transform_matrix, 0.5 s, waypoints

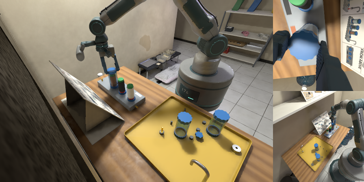R 568 -326 162, 1 1 -100, 93 -36 1, 54. Base. Camera 857 328 569, -47 -61 -64, -77 63 -4
matrix: 0.363 0.932 0.011 0.568 0.932 -0.363 0.010 -0.326 0.013 0.006 -1.000 0.162; gripper: 0.054
base: 0.000 0.000 0.000

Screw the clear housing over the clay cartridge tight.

matrix: 0.721 0.693 -0.005 0.562 0.693 -0.721 -0.001 -0.337 -0.004 -0.003 -1.000 0.162; gripper: 0.045
